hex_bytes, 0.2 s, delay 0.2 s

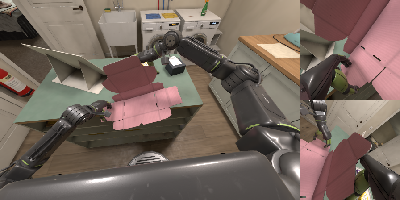R -40 367 452, -15 98 12, -98 -16 11, 96, tips 15 -37 105, 21 130 107, 4 130 108, -13 131 105, -31 125 83. L -256 536 279, 1 100 1, -2 1 -100, 70, tips 15 -4 125, 24 -89 125, 6 -88 125, -10 -40 66, -21 -39 59. Base. Head -6 55. Camera 1403, 0 82 58, 100 0 0

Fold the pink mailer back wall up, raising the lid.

7F78038068008008000007E880F7FF8008008008008008008008008008008008008008008008008008002F8800800800800800800800800800800800800800800800800800800800800
